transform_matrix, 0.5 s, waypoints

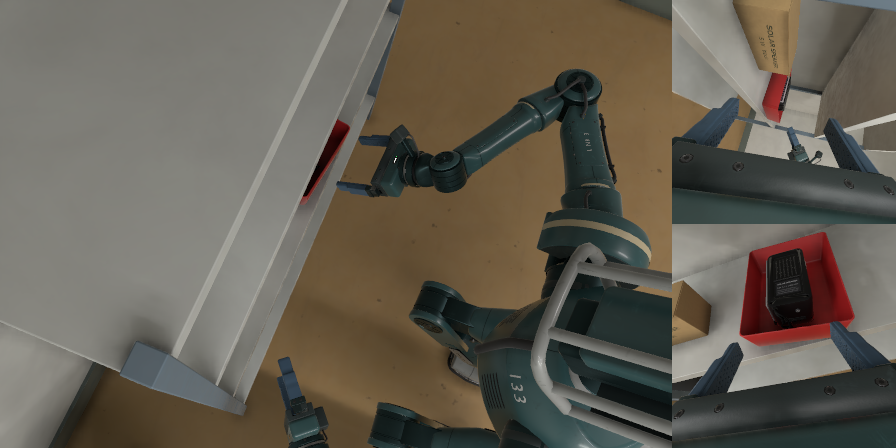R 484 -284 684, 82 -1 -58, -4 -100 -4, 104. L 452 153 682, 64 -75 -18, 6 -19 98, 101. Camera 427 239 1805, 4 -33 -94, -93 -37 9
right matrix: 0.574 -0.043 0.817 0.484 -0.055 -0.998 -0.014 -0.284 0.817 -0.037 -0.576 0.684; gripper: 0.104
left matrix: 0.767 0.064 0.638 0.452 0.637 -0.186 -0.748 0.153 0.071 0.980 -0.184 0.682; gripper: 0.101

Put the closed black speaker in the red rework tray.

done
